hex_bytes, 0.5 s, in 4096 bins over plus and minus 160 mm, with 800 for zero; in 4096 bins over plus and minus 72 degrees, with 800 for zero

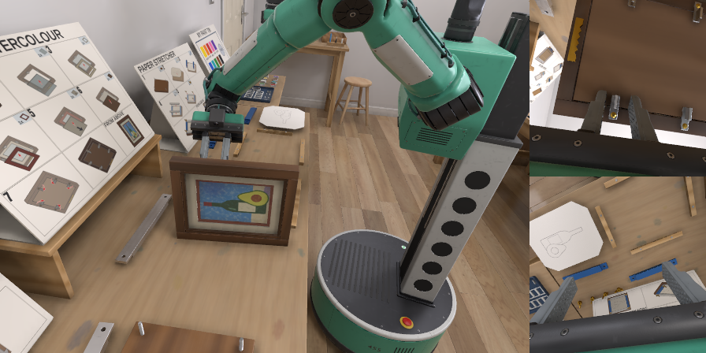R 44 206 1103, 0 100 0, -33 0 -94, 110. L -83 339 566, -1 49 -87, 100 1 0, 29. Base. Camera 1316, 4 54 84, 100 -7 0

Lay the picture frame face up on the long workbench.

7F87FE8048008008000007B47E767387F86E85BBB6800800800
